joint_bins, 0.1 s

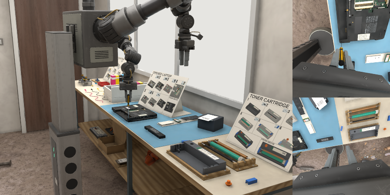R joints 128 40 -124 123 -69 20 -12, 449 -291 1242, 0 0 -100, -1 -100 0, 30. L joints 76 23 -115 121 -69 -27 76, 350 173 953, 0 0 -100, 94 -35 0, 14. Torso joints 931. Base. Camera -498 -1609 1457, 47 85 -24, 88 -48 0

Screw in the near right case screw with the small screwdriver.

128 128 128 128 128 128 128 69 129 128 127 129 129 127 90 0 128 128 128 128
